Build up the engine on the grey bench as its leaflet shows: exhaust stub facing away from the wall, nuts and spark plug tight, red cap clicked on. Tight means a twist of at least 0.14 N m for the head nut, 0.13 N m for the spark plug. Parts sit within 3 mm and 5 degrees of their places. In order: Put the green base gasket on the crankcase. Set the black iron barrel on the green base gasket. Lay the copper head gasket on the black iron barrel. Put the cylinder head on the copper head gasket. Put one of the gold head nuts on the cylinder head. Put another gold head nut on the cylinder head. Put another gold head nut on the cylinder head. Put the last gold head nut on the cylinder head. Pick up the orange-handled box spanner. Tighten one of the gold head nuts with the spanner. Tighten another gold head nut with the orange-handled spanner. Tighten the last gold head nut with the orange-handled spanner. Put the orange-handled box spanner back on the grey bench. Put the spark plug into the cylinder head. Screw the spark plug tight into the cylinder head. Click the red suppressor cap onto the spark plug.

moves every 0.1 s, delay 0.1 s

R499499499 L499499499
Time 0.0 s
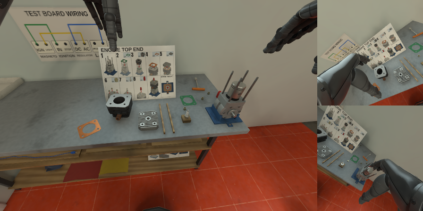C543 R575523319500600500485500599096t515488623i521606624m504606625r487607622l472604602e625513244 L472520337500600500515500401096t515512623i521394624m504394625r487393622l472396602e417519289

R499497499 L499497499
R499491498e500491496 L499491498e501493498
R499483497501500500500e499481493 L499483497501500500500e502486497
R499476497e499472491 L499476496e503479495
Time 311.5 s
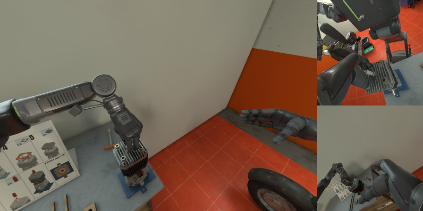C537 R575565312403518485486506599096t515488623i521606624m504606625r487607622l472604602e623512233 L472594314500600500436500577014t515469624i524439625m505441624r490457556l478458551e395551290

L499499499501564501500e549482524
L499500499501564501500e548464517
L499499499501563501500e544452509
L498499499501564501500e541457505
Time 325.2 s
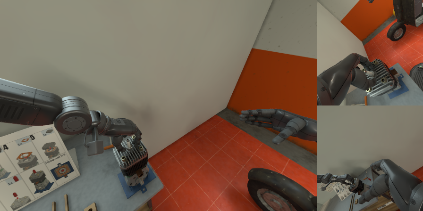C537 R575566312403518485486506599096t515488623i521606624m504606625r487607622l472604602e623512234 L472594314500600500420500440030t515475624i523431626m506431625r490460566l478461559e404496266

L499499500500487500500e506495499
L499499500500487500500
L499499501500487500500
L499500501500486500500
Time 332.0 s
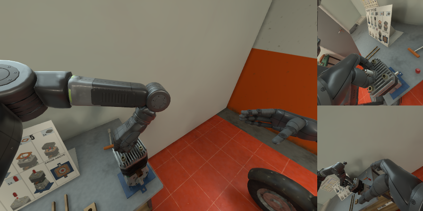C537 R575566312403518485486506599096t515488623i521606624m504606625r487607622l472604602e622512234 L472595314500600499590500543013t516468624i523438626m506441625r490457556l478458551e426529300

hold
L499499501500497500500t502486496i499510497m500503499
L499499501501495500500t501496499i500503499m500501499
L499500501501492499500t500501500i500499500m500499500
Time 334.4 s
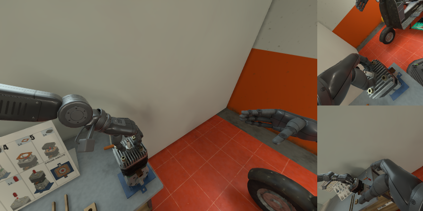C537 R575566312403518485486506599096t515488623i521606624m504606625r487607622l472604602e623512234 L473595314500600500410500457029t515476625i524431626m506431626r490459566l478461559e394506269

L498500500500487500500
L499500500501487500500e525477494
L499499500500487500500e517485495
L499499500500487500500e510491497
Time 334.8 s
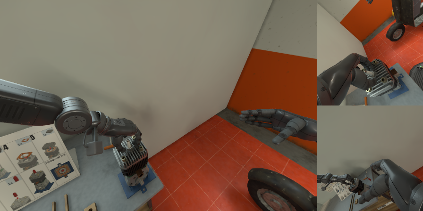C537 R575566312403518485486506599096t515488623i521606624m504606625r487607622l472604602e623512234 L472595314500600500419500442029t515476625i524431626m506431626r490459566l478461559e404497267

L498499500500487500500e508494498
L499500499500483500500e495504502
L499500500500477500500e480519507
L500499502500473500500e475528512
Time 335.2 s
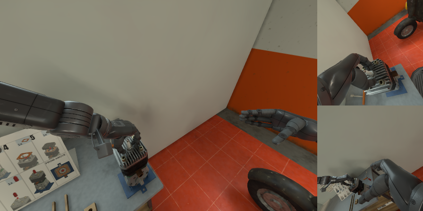C537 R575566312403518485486506599096t515488623i521606624m504606625r487607622l472604602e623512234 L472595314499600499432499427029t515476625i524431626m506431626r490459566l478461559e405495266

L499499502500472499500
L499499501500470500500
L499500501500458500500e528494518
L500500501500444500500
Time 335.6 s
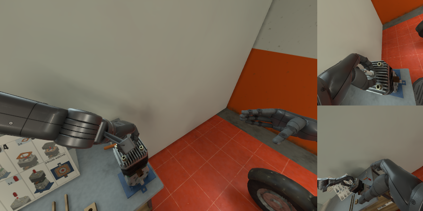C537 R575565312403518486486506599096t515488623i521606624m504606625r487607622l472604602e623512234 L473594314500600500466500406029t515476625i524431626m506432625r490459566l478461559e400502270

L500500501500437500500e561486524
L499500501500435500500e552505531
L499500500500434501500e537526539
L498501499499438501500
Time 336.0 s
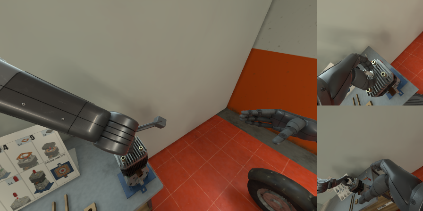C537 R575566312403518485486506599096t515488623i521606624m504606625r487607622l472604602e622512234 L472594315501600501547500412029t515476625i524431626m506431626r490459566l478461559e418499280

L497501499499458501500
hold
L499500499499496500500
hold
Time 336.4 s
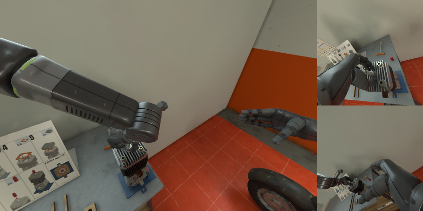C537 R575565312403518485486506599096t515488623i521606624m504606625r487607622l472604602e622512233 L472594314500600500582501443029t515476625i524431626m506431626r490459566l478461559e427506288

hold
L499500500500501500500t500494500i500506500m500506500
L499500500500503500500
L499500500500505500500t500494500i500506500m500506500
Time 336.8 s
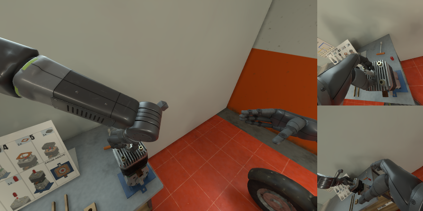C537 R575565312403518485486506599096t515488623i521606624m504606625r487607622l472604602e623512234 L472595314500600500582500443024t515473625i524434626m506434626r490459566l478461559e427506288

L499499500500508499500t500495500i500502500m500501500
L499499500500516499500t500495500
L499499500500526500500t500495498i499505498m500505498
L499500500500541500500t501484494i498511496m499511495r500500498l501500498
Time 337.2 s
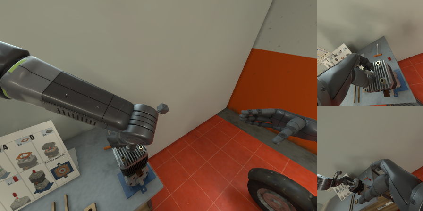C537 R575565312403518485486506599096t515488623i521606624m504606625r487607622l472604602e623512234 L472594314500600500572500431018t516468625i524437626m506435626r490459566l478461559e424506288

L498500500500552500500t501479492i498512496m499513494r500500497
L498500499500559499500t501477491i498510497m499513494l501500497e443511479
L498499499500560499500t501475489i498510496m500514494r500500497
L498499500500558500500t501472488i498512496m500515494r500500497l501500498e446517473
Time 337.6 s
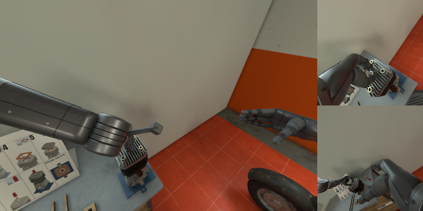C537 R575565312403518485486506599096t515488623i521606624m504606625r487607622l472604602e623512234 L472595314500600499511499401012t517466624i524441625m505438625r490459563l479460557e408509282

L498499500500556500500l500500498e456513472
L498499501500548499500r500500497l500500498e473504476
L499499501500540499500t500473488l500500498
L499499501500534499500
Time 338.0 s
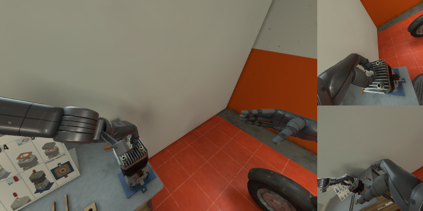C537 R575566312403518486486506599096t515488623i521606624m504606625r487607622l472604602e623512234 L473595314499600499444499417011t517466624i524442625m506438625r490460560l479460554e391513272

L499499502500530499500i497511496r500499497l500499498
L499499502500520499500t499479492i498507498m500511495
Lt498478491i498508497m500511495
Lt497475489i498510496m500512494r499499499l500499499
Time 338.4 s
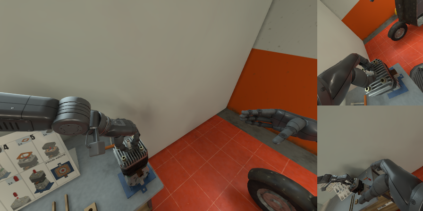C537 R575566312403518486486506599096t515488623i521606624m504606625r487607622l472604602e623512234 L473595314500600500419500441012t519467624i523441625m506439625r490459557l478459552e388516270

Lt497472487i498512495m500513493
L500499501500500500500r500499499l500499499
L500499501500507500500m499513494r500499499e493515503
L500499501500519500500t496472488i498511496e485535507
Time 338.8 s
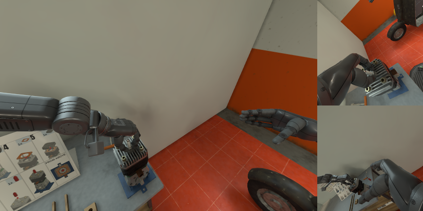C537 R575566312403518485486506599096t515488623i521606624m504606625r487607622l472604602e623512234 L473595314500600500417500444011t518467624i523442625m506440625r490458556l478458551e386518270

L499499501500529500500e483550511
L499499501500527500500
L499499502500516499500
L500499501500506500500t493473487m501512494
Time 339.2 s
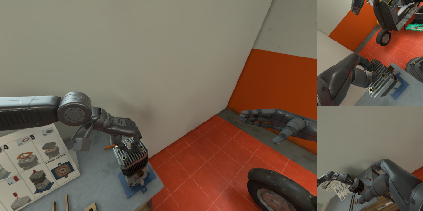C537 R575566312403518486486506599096t515488623i521606624m504606625r487607622l472604602e623512234 L473595314500600500404500470011t520466624i523441625m505440625r490457556l478458551e382531273

L500499501
hold
L500499501500504500500t491472487e499510503
L500499501500520500500e501526511
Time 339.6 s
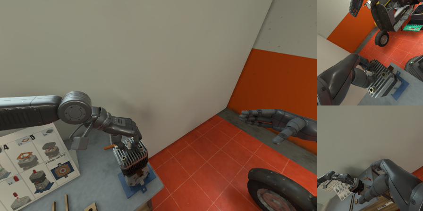C537 R575566312403518486486506599096t515488623i521606624m504606625r487607622l472604602e623512234 L472595314500600500404500473011t520466624i523441625m505440625r490457556l478458551e382532273

L500499501499535500500
L500499501499530500500t489472487
hold
L500499501500504500500
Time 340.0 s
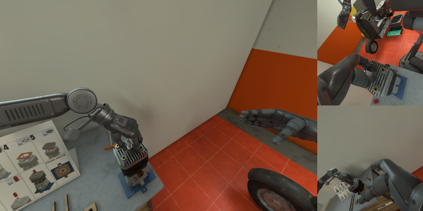C537 R575566312403518486486506599096t515488623i521606624m504606625r487607622l472604602e623512234 L473595314500600500400500506011t521466624i523441625m505440625r490457556l478458551e383541278

Lt486472487m500511495
L500499501
hold
L500499501500511501500
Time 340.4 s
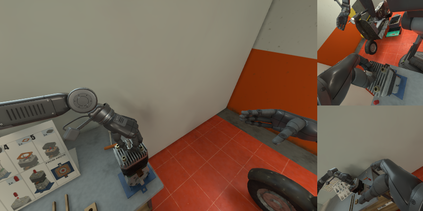C537 R575566312403518486486506599096t515488623i521606624m504606625r487607622l472604602e623512234 L473595314501600500400501507011t521466624i523441625m505440625r490457556l478458551e383542278

L500499501500530501500
L500499501499535501500
L501499502499523500500m501513493
Lt486475488i500505498
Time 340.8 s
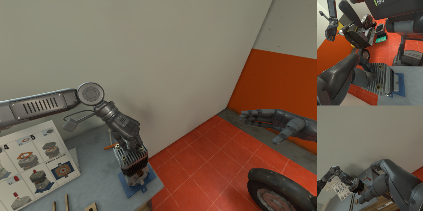C537 R575566313403518486486506599096t515488623i521606624m504606625r487607622l472604602e623512234 L472595313500600499407500538006t520464623i523446623m505439625r490457556l478458551e387545283

Lt499473488i499509496m500516493
hold
Lt498474488i498508497
L501498505500498500500t495486494i499501499m499509496r500501502l500501501
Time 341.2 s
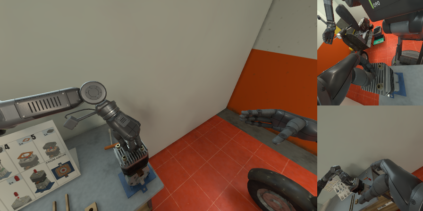C537 R575566313403518486486506599096t515488623i521606624m504606625r487607622l472604602e624512235 L473595314500600499409501541002t524461622i524448623m507440625r490457556l478458551e388546285

L501498505500496500500t492504500i500490502m500497499r500501504l501502505
L501499505501491501500t491517502i502483502m500489500r500502508l500501506e497493496
L502499504501486501500t491519502i502481502m500488500r500501505l501502507e494492493
L501499503500480500500t489518501i500488501e492491490
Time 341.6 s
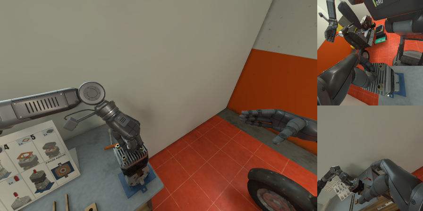C537 R575566312403518486486506599096t515488623i521606624m504606625r487607622l472604602e623512234 L473595314500600500406500534021t521470624i524435625m506434625r490459562l478460556e387545284

L500500501499477500500t495508500m500493501r500500502
L499501500499473500500t499501500i499500500m500493501
L498500499500472500500t501498500r500500502
L499499498500481500500t502497500m500497501r500500502
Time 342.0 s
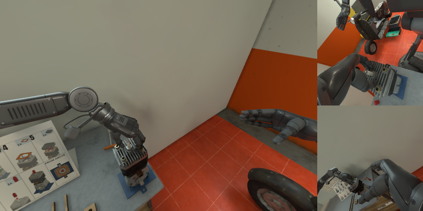C537 R575566312403518485486506599096t515488623i521606624m504606625r487607622l472604602e623512234 L473595314500600499400500502040t513481624i524427625m506426625r490460564l479461559e383542278

Lm500502500
L499500500500498500500m500503500
hold
L498500501500500500500
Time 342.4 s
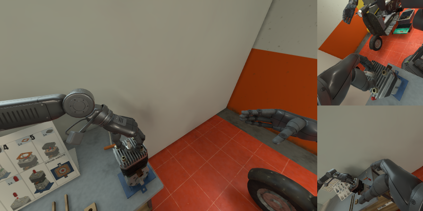C537 R575566312403518485486506599096t515488623i521606624m504606625r487607622l472604602e623512234 L473595314500600500401500490036t515479624i524428625m506427625r490460566l479461559e381540276

hold
L499497500t500501500i500499500
L499486499m500499500e501490498
L499472500
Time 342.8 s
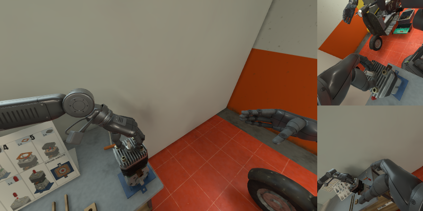C537 R575566312403518485486506599096t515488623i521606624m504606625r487607622l472604602e623512234 L473593314500600500400500490037t515479624i524427625m506427625r490460566l479461559e382539276

L497462504500501500500
L495461511500502500500
L489474528500504500500
L484492543500506500500e512504515
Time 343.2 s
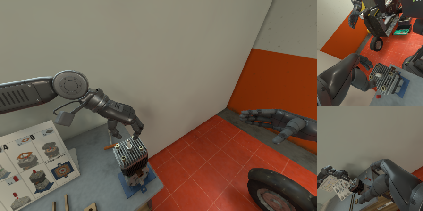C537 R575566312403518485486506599096t515488623i521606624m504606625r487607622l472604602e623512234 L472580317500600500400500492038t515479624i524427625m506426625r490460566l479461559e382535275

L482512550500506500500
L483526547500506500500
L485538540500505500500
L487544534500504500500
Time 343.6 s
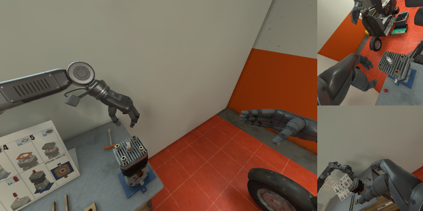C537 R575566312403518486486506599096t515488623i521606624m504606625r487607622l472604602e623512234 L466586335500600500400500500038t515479624i524427625m506426625r490460566l479461559e387539282

L489548527501503501500e512524514
L491551522501503501500e513524514
L493553518e511525510
L494554515500502500500e512529510
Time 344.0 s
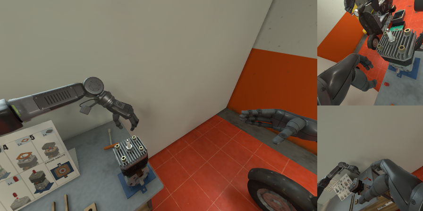C537 R575566312403518485486506599096t515488623i521606624m504606625r487607622l472604602e623512234 L462605346500600499400500505038t515479624i524427625m506426625r490460566l479461559e392549288

L495556512e511530507
L495555509501502500500e511530506
L497548506e510526504
L498539503e508521502
